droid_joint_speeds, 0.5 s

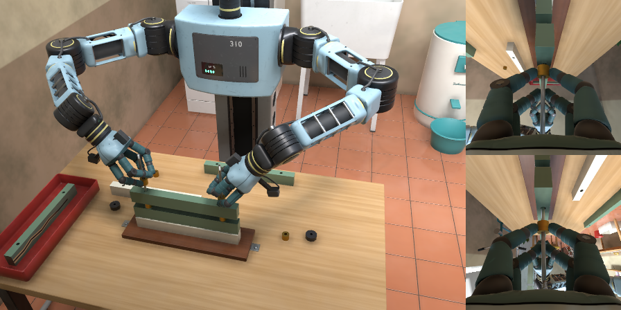R joints 92 48 -94 89 -53 63 31, 523 -94 190, -1 67 -74, -100 -1 1, 12, tips 18 -14 130, 19 14 130, -19 6 128, -19 -6 127. L joints 89 48 -93 89 -55 60 31, 523 89 170, 0 -67 -74, 100 0 0, 13, tips 19 15 131, 19 -15 131, -19 -8 128, -19 7 129. Torso joints 631. Base. Camera 1229 346 839, -77 -23 -60, -26 96 -4

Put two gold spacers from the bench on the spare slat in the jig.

[-0.06, -0.01, -0.01, -0.01, -0.02, -0.04, -0.04, 1.00, 0.000, 0.000, 0.000, 0.000, 0.000, 0.000, 0.000, 0.000, 0.000, 0.000, 0.000, 0.000, -0.01, -0.01, 0.00, -0.01, 0.00, 0.00, -0.01, 1.00, 0.000, 0.000, 0.000, 0.000, -0.001, 0.002, 0.000, 0.000, 0.000, 0.000, 0.000, 0.000, 0.000, 0.000, 0.000, 0.000]
